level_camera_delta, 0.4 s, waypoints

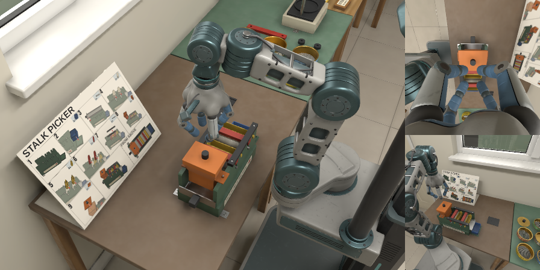R 9 799 717, 0 100 0, -29 0 96, 34, tips 0 -26 157, 26 0 157, 0 27 157, -26 0 157. Camera 1115, 0 75 66, 100 0 0

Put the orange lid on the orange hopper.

done
